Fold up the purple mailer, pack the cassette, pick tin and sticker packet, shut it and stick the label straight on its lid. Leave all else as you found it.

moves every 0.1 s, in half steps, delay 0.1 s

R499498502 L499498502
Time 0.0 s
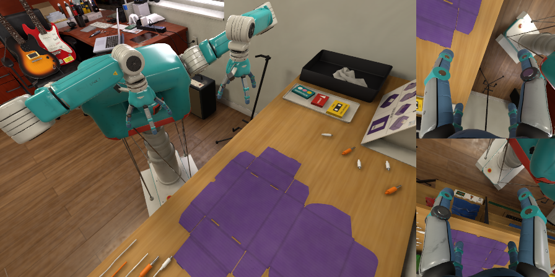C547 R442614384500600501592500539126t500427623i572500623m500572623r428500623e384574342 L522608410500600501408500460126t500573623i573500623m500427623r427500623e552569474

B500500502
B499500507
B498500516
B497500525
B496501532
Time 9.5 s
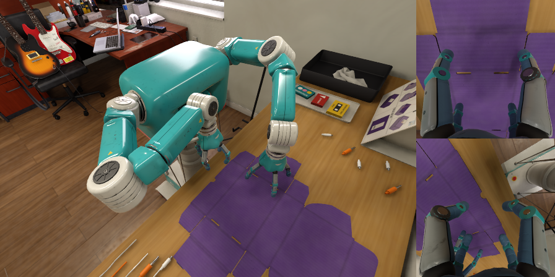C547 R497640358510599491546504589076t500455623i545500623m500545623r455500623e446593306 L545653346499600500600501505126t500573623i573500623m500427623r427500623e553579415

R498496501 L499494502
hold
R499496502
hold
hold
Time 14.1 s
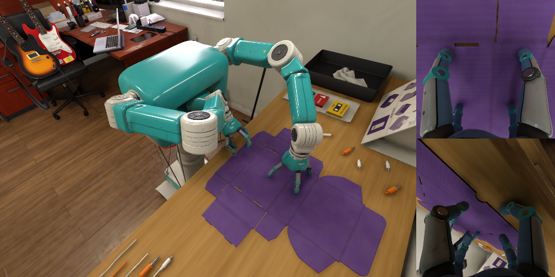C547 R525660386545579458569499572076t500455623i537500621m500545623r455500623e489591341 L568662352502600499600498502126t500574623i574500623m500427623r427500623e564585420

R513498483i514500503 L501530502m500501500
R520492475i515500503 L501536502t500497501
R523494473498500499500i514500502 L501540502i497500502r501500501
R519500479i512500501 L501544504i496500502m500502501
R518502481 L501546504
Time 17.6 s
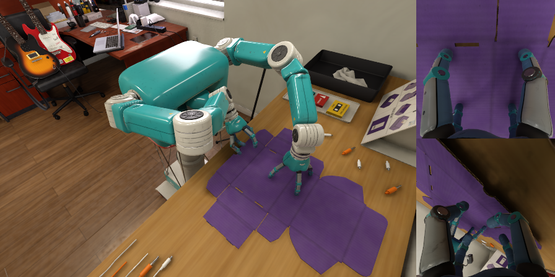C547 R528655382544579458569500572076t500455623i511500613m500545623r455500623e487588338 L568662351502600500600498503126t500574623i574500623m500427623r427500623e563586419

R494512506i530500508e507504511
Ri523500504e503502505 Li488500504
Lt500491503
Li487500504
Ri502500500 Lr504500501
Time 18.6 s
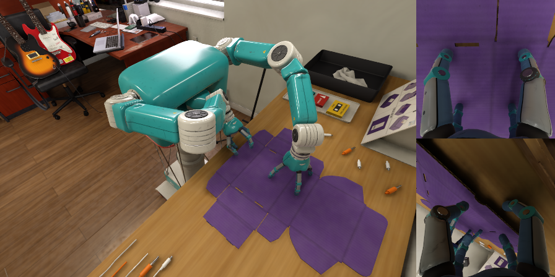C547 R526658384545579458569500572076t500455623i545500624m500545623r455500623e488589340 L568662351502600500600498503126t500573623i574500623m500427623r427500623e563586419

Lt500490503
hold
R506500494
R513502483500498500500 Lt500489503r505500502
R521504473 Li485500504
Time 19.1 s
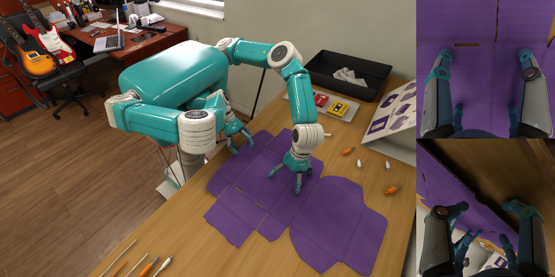C547 R527658383545579458569500572076t500455623i545500624m500545623r455500623e488589339 L568662351502600500600498503126t500574623i574500623m500427623r427500623e563586419

R529504467
R530500471
R518490482 Li485500505m500509503
R508482494i501500500 Lt500488504
R502478499498498499500 Li484500505
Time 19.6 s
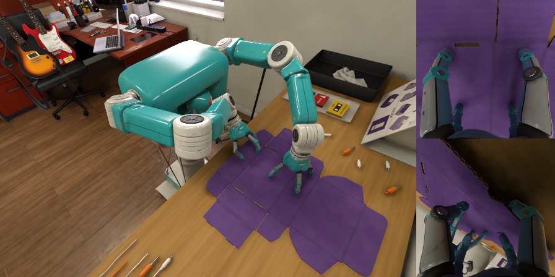C547 R532658377545579458568500573076t500455623i545500623m500545623r455500623e485589336 L568662351502600500600499503126t500574622i574500622m500427623r427500623e563586419

R502478499497500497500 Lr505500503
R502476499495500494500i499500499 Lt500488505
R502476499494500494500 Lt500487505
R506478495494500494500i497500499 Li484500506m500509503
R509480492495500494500i495500499 Li483500506
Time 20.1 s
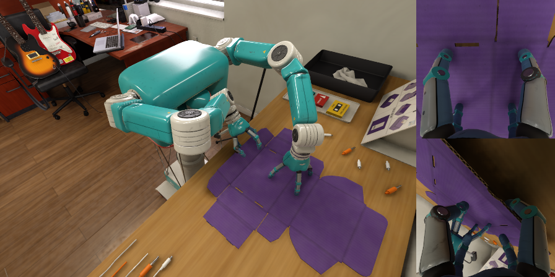C547 R532652377548575455568500573076t500455623i549500623m500545623r455500623e485585336 L568662351502600499600498503126t500573623i574500623m500427623r427500624e563586419

R512478487495500494500i493500500
R513474483494500494500i491500500 Lr506500502
R514474481494500494500i489500500 Li483500505m500509503
R515476477494500492500i487500499
R515480471492500491500i486500499 Lr506500502
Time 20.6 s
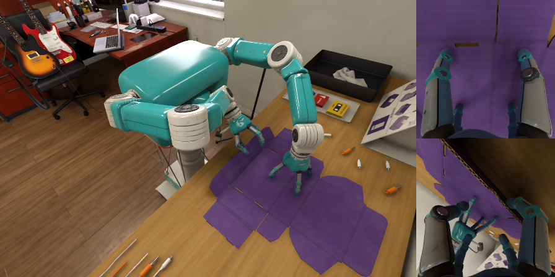C547 R534646375553570451568500574076t500455623i552500623m500545623r455500623e484582336 L568662351502600500600498503126t500573623i573500623m500427623r427500623e563586419

R514486467490500491500i485500499
R515490465490500491500i485500499 Li482500505r506500501
R514496462488502490500i485500499
R514502460488502490500i487500500 Lt500487504
R515506458490500491500e492502491 Lt500487503m500510503r506500502
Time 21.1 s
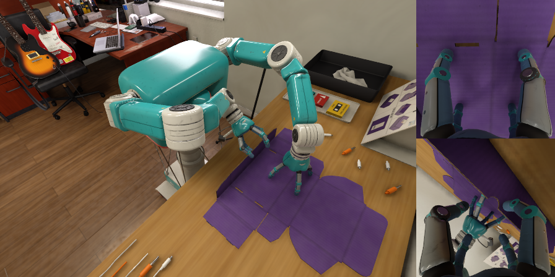C547 R538642368558561446568500573076t500455623i545500622m500545623r455500623e482580334 L568662351502600500600498503126t500573623i573500623m500427623r427500623e563586419

R513510458490500491500i491500500e491500489
R510514459490500491500i493500500 Lm500510504
R508520461490500491500i496500500 Lt500486504
R499518470i504500501 Lr506500503
R477500487503500505500i509500502 Li481500505
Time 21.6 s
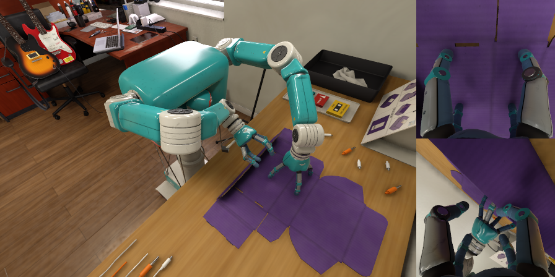C547 R540644358564550441568500573076t500455623i531500622m500545623r455500623e480581332 L568662351502600500600498503126t500573623i573500623m500427623r427500622e563586419

R455480497510500514500i513500502
R441464486514502521500i515500502
R442460464518500529500i516500501
R463472430526498533500i513500500
R480486402531498535500i503500499
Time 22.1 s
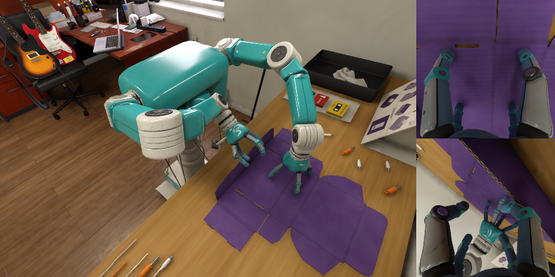C547 R530637355557563447568500573076t500455623i543500624m500545623r455500623e468574324 L568662351501600500600499504126t500573623i572500623m500428624r427500623e563586419

R490496395536498532500i499500499 Lt500486505i483500505m500509503
R497502407541494525500i497500500
R507510423546490514500
R514516433551488505500
R519520439552488501500 Lt500486504m500508503
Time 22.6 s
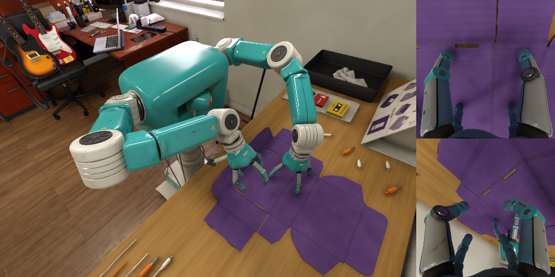C547 R526637332540589477566489575076t500455623i545500623m500545623r455500623e442577310 L568662351502600500600498504126t500573623i572500623m500428623r427500623e563586419

R520520441552488501500
R518520441551488503500
R518522441550488501500
R519528439549490498500 Li484500505
R519542437544492494500
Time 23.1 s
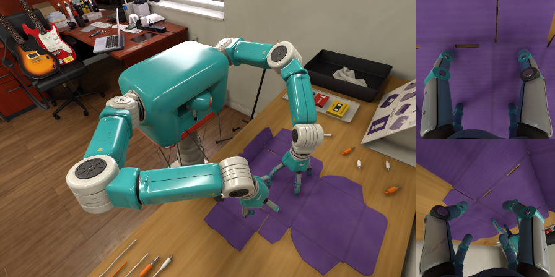C547 R531642317539588525559455567076t500455623i545500623m500545623r455500623e437592305 L568662351502600500600498504126t500573623i572500623m500428623r427500623e563586419

R519562431533494487500e529570502 Lt500487504
R516574434522498484500 Lm500508502
R512566460511500491500
R508548486
R507520496498500499500
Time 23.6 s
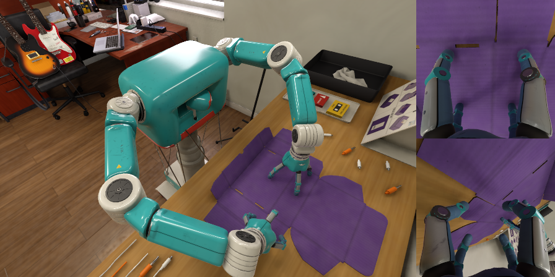C547 R534657303545574549551433554076t500455623i545500623m500545623r455500623e445610305 L568662351502600500600498504126t500573623i572500623m500428623r427500623e563586419

Lt500488504
Rt500495501 Li485500505
R502508499t500494501
R506506502t500493501 L500546508t500488503m500507503r507500503
R512500508500498500500t500492501 L500540508i485500504
R521496515t500491501 L500536508t500489503
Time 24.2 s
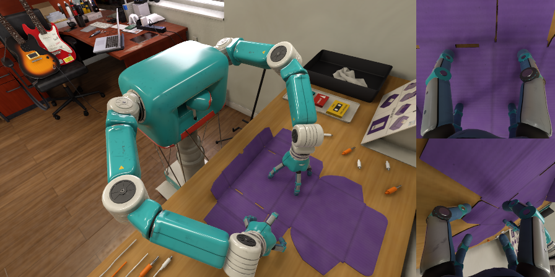C547 R535658302546574549550433555072t500460622i545500623m500545623r455500623e445611306 L568662351502600500600498504126t500573623i572500624m500428623r427500623e563586419

R522500517t500492501
R519502518 Li486500504
R518504518
R519506518502498501500
R516508517t500500501
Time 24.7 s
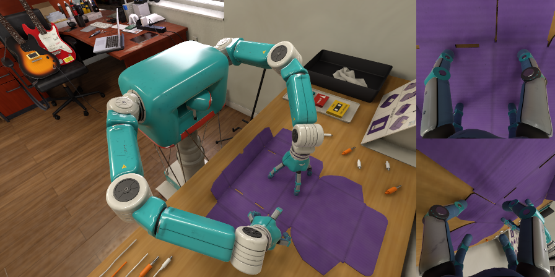C547 R539657305545575548550434555081t500451623i545500623m500545623r455500623e448610306 L568662351502600500600498504126t500573623i572500623m500428623r427500623e563586419

Rt500503501
Rt500505501 Lm500506502r507500502
Rt500507501
R511510512t500508501 Li487500504
R511504512t500509501
R511498512t500510501
R511494512t500512501 Lt500490503m500505502
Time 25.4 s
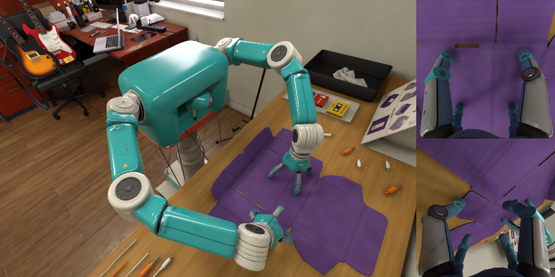C547 R539656306544576548551435556083t500449623i545500623m500545623r455500623e449610307 L568662351502600500600498504126t500573623i572500623m500428623r427500623e563586419

R509488511t500513500 Lt500490504
R509482511t500515500
R509480511t500517499
R511480512t500518499 Li488500504
R512478514t500519498
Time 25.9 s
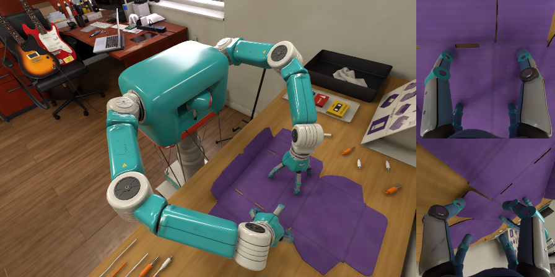C547 R539653306544576548551434556083t500448624i545500623m500545623r455500623e448608306 L568662351502600500600498504126t500572624i572500623m500428623r428500623e563586419

R512478514t500519498e502486501 Lt500491503
R514480515t500519498
R514482515t500517498
R512490510502502501500 Lt500492503m500504503
R503512490496506505500t500510499
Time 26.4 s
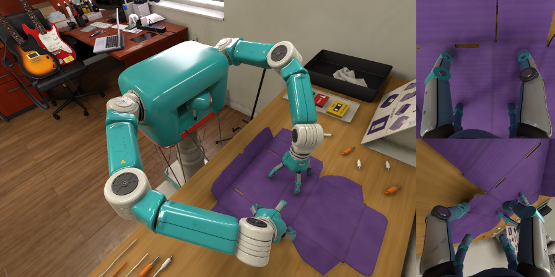C547 R540648306544576548551435556072t500460622i545500623m500545623r455500623e449605307 L568662351502600500600498504126t500572624i572500623m500428623r428500623e563586419

R495534475488508511500t500504500 Lt500492502i489500504m500504502
R495552474486506512500t500499501
R500552479488504511500t500490502 Lt500493502
R503534490t500488502 Lm500504501
R503510497t500490501 Lr505500502
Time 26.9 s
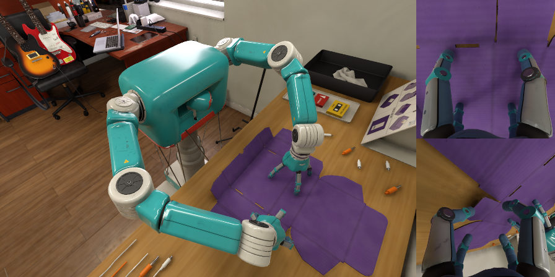C547 R539656302539583539559445559065t500466622i545500623m500545623r455500623e451606307 L568662351501600500600499504126t500573623i572500624m500428624r428500623e563586419

R501500498
Rt500497500 Li490500503
R508500502499500502500 Lm500504500
R524504516496500505500t500499500 Lt500493502
R536504526493498508500
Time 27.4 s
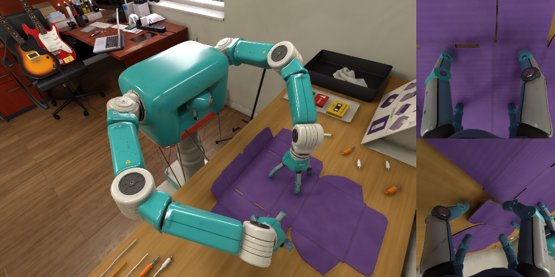C547 R539658302539584538560446559076t500455623i545500623m500545623r455500623e451606307 L568662351502600500600498504126t500573623i572500623m500428623r428500623e563586419

R533494523491496510500 Lm500503501
R521482513488496511500
R510478507491494510500e523470513
R505480504494492506500e518478510 Li491500503m500502501
R502488501t500501500 Lr505500503
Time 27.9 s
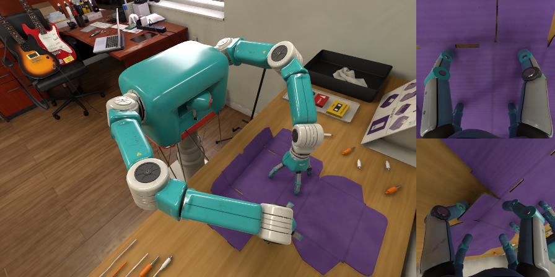C547 R545656307530590532561456565077t500455623i545500623m500545623r455500623e460602312 L568662351501600500600499504126t500573623i572500623m500429623r428500623e563586419

R502496501498498501500 Lm500501502
hold
R502500499 Lr505500502
hold
Ri514500500m500487500r498500500 Lt500493503m500501500
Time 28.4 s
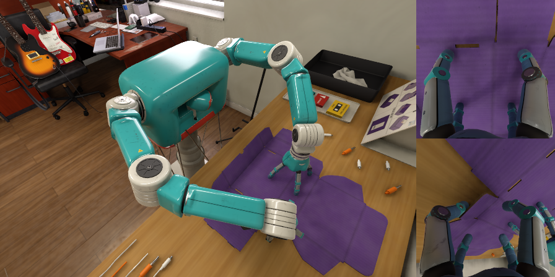C547 R545654307528591531560458568077t500455623i545500623m500545623r455500623e461601312 L568662351501600500600499504126t500573623i572500623m500428624r428500624e563586419

Ri510500501m500491503 Lr504500501
Rt500504500i509500501m500487501 Li492500503
Rt500522500i507500501m500486500
Ri507500501m500484498
Ri507500500m500485497 Lm500501500r504500501
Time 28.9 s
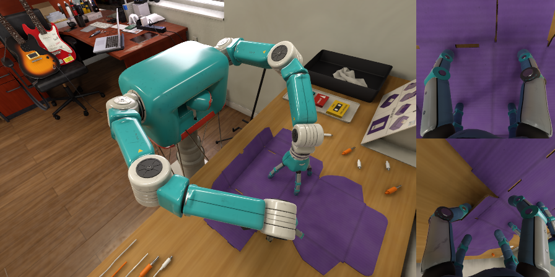C547 R545654307528591531560458568050t500465624i558500625m500529625r454500623e461601312 L568662351502600500600498504126t500573623i572500623m500428624r427500623e563586419

Ri507500500m500485497
Ri507500499m500486496
Ri507500499m500486496 Lm500501500
Ri507500498m500486495 Li493500503m500501500
Ri505500499m500487494 Lm500500501
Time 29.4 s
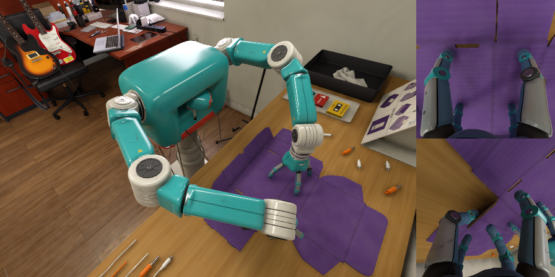C547 R545654307528591531560458568020t500475624i569500624m500508620r454500623e461601312 L568662351502600500600498504126t500573623i572500623m500428623r427500623e563586419

Lm500500501
Rm500494497
Rm500497499
Lr504500502
R502500501 Lm500500499
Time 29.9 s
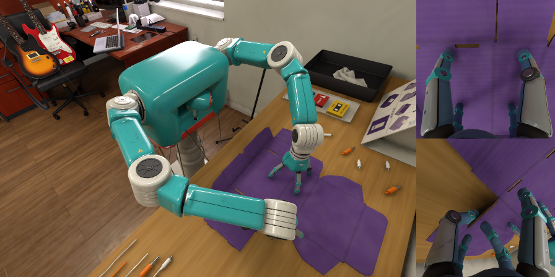C547 R545654307528591531560458568009t500475624i573500623m500497615r454500623e461601312 L568662351502600500600498504126t500573623i572500624m500427624r427500623e563586419

Lt500494502i494500502
hold
hold
hold
hold
hold
hold
Li495500502
Lm500500501
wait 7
Li496500502
hold
hold
hold
hold
Li496500501r503500501
hold
hold
hold
Lt500493503
Lm500500499
Li496500502
Rt500505499
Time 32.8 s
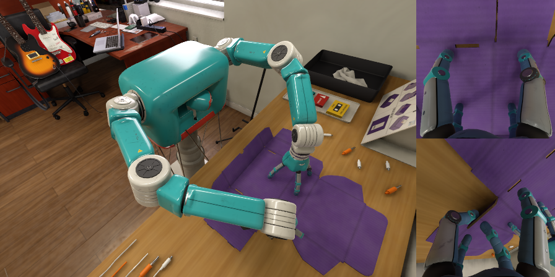C547 R545654307528591531560458568008t500475624i573500623m500497615r454500623e461601312 L568662351502600500600498504126t500573623i572500623m500427623r427500623e563586419

Rt500519498 Lt500494502m500501500
Li497500502
hold
Lm500501501
R504502501m500496497
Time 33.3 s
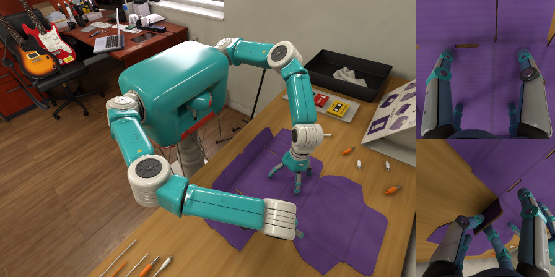C547 R545654307528591531560458568000t500488624i573500623m500499616r454500623e461601312 L568662351502600500600498504126t500573623i573500624m500427622r427500623e563586419

Rm500493496 Lt500495502i497500501r503500502
Rm500491494
Rm500489492 Lm500501501
Rm500488491 Li497500501
Lr503500501
hold
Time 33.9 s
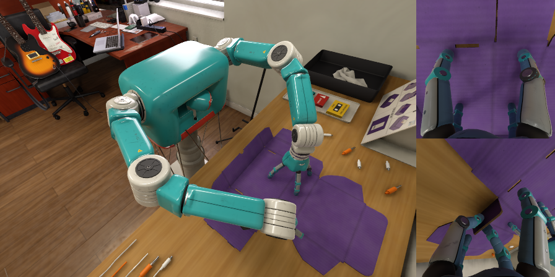C547 R545654307528591531561458568000t500487625i573500623m500498616r454500623e461601312 L568662351502600500600498504126t500573623i573500623m500427623r427500624e563586419

hold
L496506507501500504500
L491480510501496504500t500496501r503500501
L478478523
L468484538t500499500i501500500r501500500
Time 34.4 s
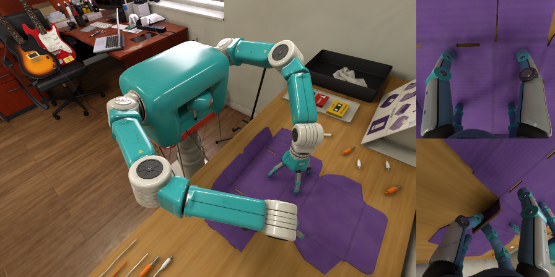C547 R545655306528591531561458568000t500486625i573500623m500496615r454500623e461601312 L567661352501600501600499505126t500570624i571500624m500428624r429500624e563584420

L465494548t500503499i502500499r498500499
L468504545t500504499m500499500
L476528530
R499496504498500499500 L485548516
R497488510482500499500 L493540508i501500500
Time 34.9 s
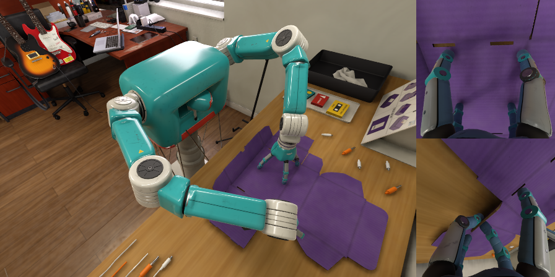C547 R545654307528591531560458568000t500486625i573500623m500496615r454500623e461601312 L560662361500600500600500506126t500573624i572500623m500427623r427500623e566576425

R493476515465502500500 Lm500500499
R492472520456504495500
R491474524455504489500 Lt500497501m500501500
R489480530454506486500e475440501 Li498500501m500501500
R488484534453508488500
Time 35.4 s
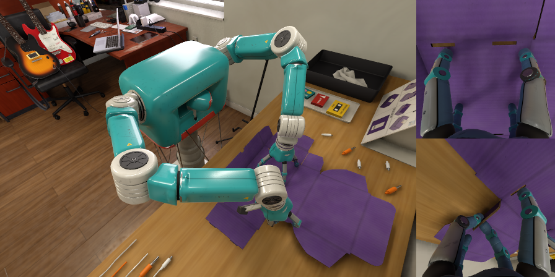C547 R544651311533594503560477576000t500486626i573500623m500496615r454500623e454590310 L559663361502600500600498506126t500574623i574500623m500427623r427500623e565576425

R486488538455512489500 Lt500496501
R486494538457514489500 Lm500502501
R488498538459516492500 Li497500501r502500501
R490502539464522493500
R491506537474530490500 Lt500495502
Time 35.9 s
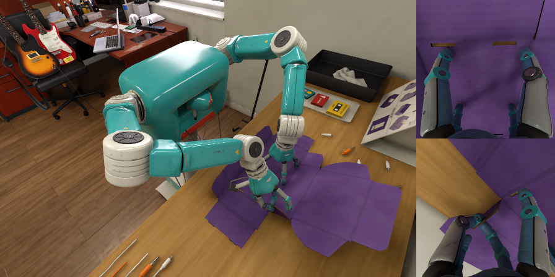C547 R541648319540583462567502574000t500486626i573500623m500495614r454500623e456579314 L559663361502600500600498505126t500574622i574500623m500427622r426500623e566576425

R490508534483538487500 Li496500501
R492510527499540489500 Li496500502
R494510519513538491500e525508514 Lt500494503r503500502
R494510513519536491500 Lm500503502e500514494
R494512513521534492500m500503502 Lt500493503i495500502
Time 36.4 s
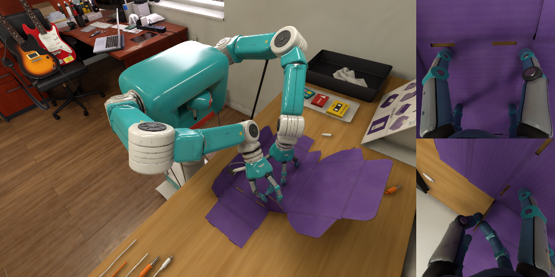C547 R538649325532575442587500549000t500484626i573500623m500495614r454500623e466579320 L559663361502600500600498505126t500574622i574500622m500427622r426500623e566576425

R490516514527532494500m500505503 L498536508i495500502
R486518512533526495500m500506504
R484520510535512502500 Lr503500501
R486520510533498510500m500494496 Lt500492502i494500502
R489516509520490508500m500487491 Lt500492503i494500503
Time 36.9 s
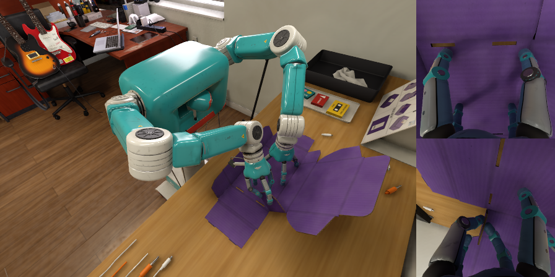C547 R535653329523586455596487525001t500490624i573500623m500505619r454500623e464583317 L559663361502600499600498505126t500574623i574500622m500427623r427500623e565575425

R492514506507488504500 Lm500504501
R495518503500490500500 Li493500503r504500501
R500522500497496497500r501500500 Lt500491503
R500524500495500496500
R502530501495500496500 Li493500503m500504502
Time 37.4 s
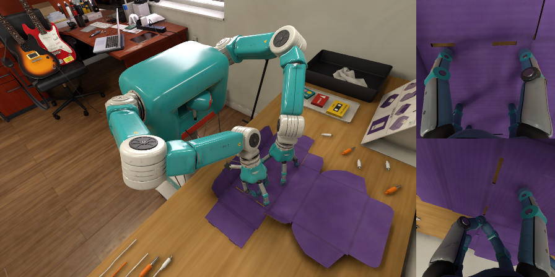C547 R533657331524590464594488532000t500491623i573500623m500499616r453500623e461585315 L559663361502600500600498505126t500574623i574500623m500427623r427500623e565575424

R502532499 Lt500491503
Ri503500499 Li492500503r504500502
Ri506500498
Ri507500498 Lt500490503m500505502
R502522494
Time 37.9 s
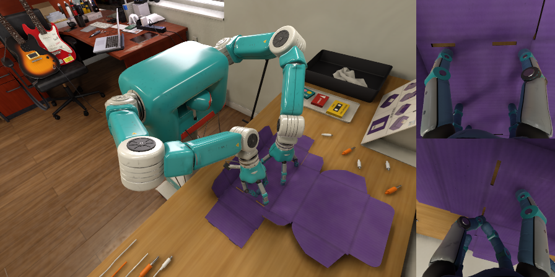C547 R533657331525591467593486533000t500491623i570500624m500499616r454500623e460586314 L559663361502600500600498505126t500574623i574500623m500427623r427500623e565576424

R502486494488504498500i508500497e506482508 Lr505500502
R504450495i511500495e502462513 Lt500490504
R505446497i506500497 Li491500503
Ri499500500 Lt500489504
Ri495500502
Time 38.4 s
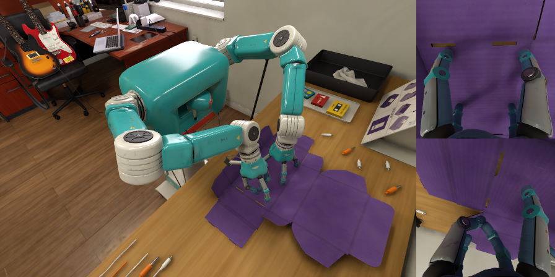C547 R533650331525589463594487532000t500491623i579500621m500499616r454500623e459581315 L559663361502600500600498505126t500574623i574500623m500427623r427500623e565575424

R502498499i495500502 Lm500506502
R502496494502498499500t500493500i472500506m500507502r516500500 Li490500504
R506480475513482498500t500471500i464500501m500539507r508500500 Lr505500502
R507464450523464494500t500464500i477500499m500547507r497500500
R509454436528456492500t500466500i496500497m500545505r486500500 Lt500488504
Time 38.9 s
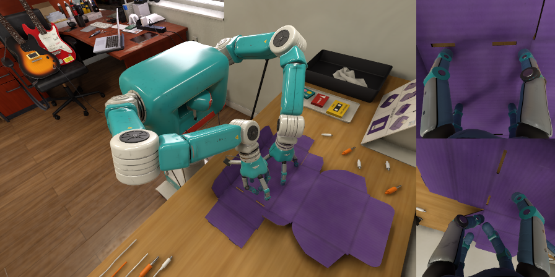C547 R533648329528590467592485537011t500483624i555500626m500507619r462500623e456581314 L559663361502600500600498505126t500574623i574500623m500427623r427500623e565575424

R511456436528454492500t500480499m500527500
R514472440528454492500 Li489500504r506500502
R514494440528454492500 Lm500507503
R516516440528452492500
R518530447526456491500
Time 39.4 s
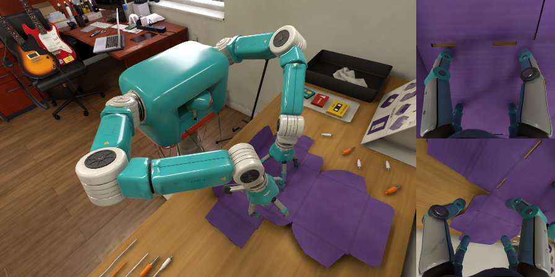C547 R537639313541591505569465564089t500449623i551500623m500551623r449500623e442588307 L559663361502600500600498505126t500573623i574500623m500427623r427500623e565575424

R522544475516472494500
R527552502 Lt500487504
R527548514e527522506 Li488500504
R522542511e519516506 Lr506500503
R511524505500500500500e510508503
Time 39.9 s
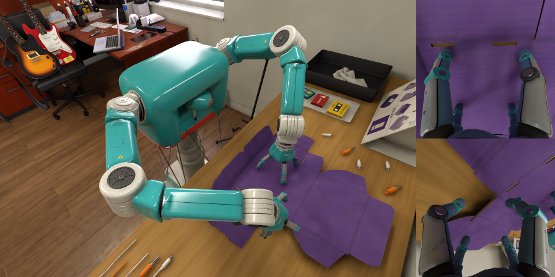C547 R542650309542587526553454571090t500448623i551500623m500552623r449500623e449600307 L559663361502600500600498505126t500573623i574500623m500427623r427500623e565575424

R504510501 Lm500508503
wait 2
Li487500504r506500502
Lt500487503
hold
R501498498 Lt500486503
Lt500486504
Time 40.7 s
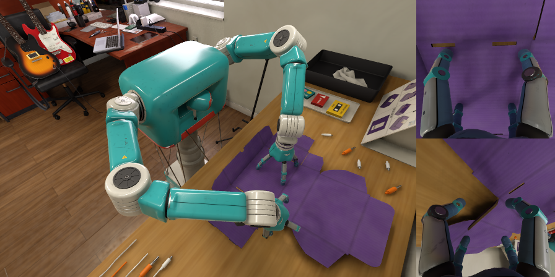C547 R544653310542587526553454571090t500448623i551500623m500552623r449500623e450601307 L559663361502600500600498505126t500573623i574500623m500427623r427500623e565575424

hold
Li486500504m500509503
Lr507500502
Rt500520500i508500501m500482500r505500500
Rt500522503i506500501m500488503 Lt500486505i486500505
Rt500524501i506500501m500484501
Rt500524498i506500501m500483499 Li485500505
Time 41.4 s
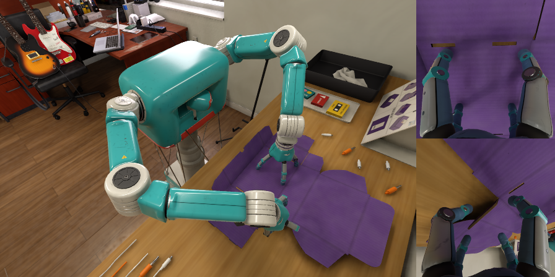C547 R544653310542587526553454571062t500466625i557500624m500541625r452500623e450601307 L559663361502600500600498505126t500573623i573500623m500427623r427500623e565575424

Rt500526494i506500501m500481497
Rt500526492i507500500m500482496
Rt500525489i508500499m500484496 Lm500510504
Rt500523488i508500499m500485496 Li485500505
Rt500521487i507500498m500486495
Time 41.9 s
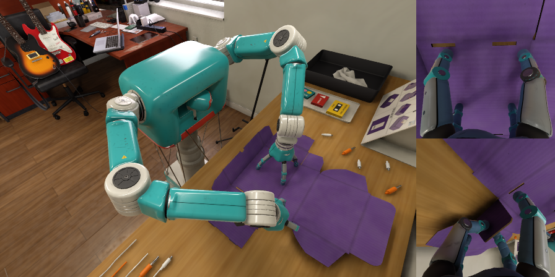C547 R544653310542587526553454571001t500502616i567500625m500517621r453500623e450601307 L559663361502600500600498505126t500573623i573500623m500427623r427500623e565575424

Rt500519487m500485494 Lr506500503
Rt500516488
Rt500512487
Rt500505489 Li485500505
Rt500492501 Lm500510503
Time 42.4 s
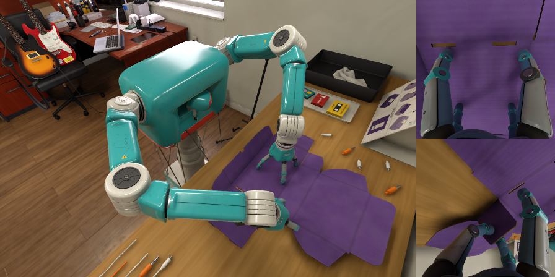C547 R544653310542587526553454571000t500510615i572500623m500520623r453500623e450601307 L559663361502600500600498505126t500573623i573500623m500427623r427500623e565575424

R501498502490502499500t500484505
R498492512470504495500
R496486522459506492500 Lt500486504m500510503
R494484527454508492500t500519485m500491495 Li484500505
R493488531454512494500t500522483m500494497 Lr506500502
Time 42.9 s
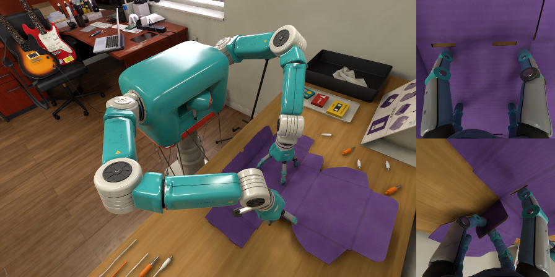C547 R543651312546589504554468578000t500493620i572500623m500506618r453500623e447595306 L559663361502600500600498505126t500573623i573500623m500427623r427500623e565575424

R493490536453514496500m500492496
R493494536455518497500t500515487m500487493
R493498536459522498500t500512490m500483491
R492500533467530498500t500511491m500483490
R492504533482542497500e560492531 Lt500487504m500510504
